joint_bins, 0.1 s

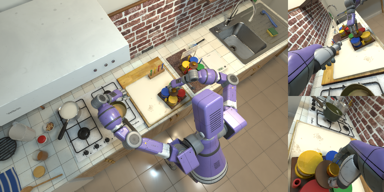R joints 106 52 -71 114 88 -67 2, 475 -96 145, 0 -2 -100, 51 86 -1, 40, tips 15 19 124, 24 74 126, 6 74 125, -10 40 63. L joints 148 47 -119 46 -30 91 109, 558 333 299, 0 -10 -100, -31 95 -9, 0, tips 65 -95 80, 23 -80 105, 5 -84 111, -13 -79 106. Torso joints 442. Base. Camera 96 435 1411, 33 -21 -92, -53 -85 1

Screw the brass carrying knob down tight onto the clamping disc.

126 118 131 108 151 111 76 104 128 128 128 128 128 128 128 128 128 128 128 128 128 128 128 128 128 128 128 0 128 128 128 128 128 128 128 128 128 128 128 128 128 128 128 128
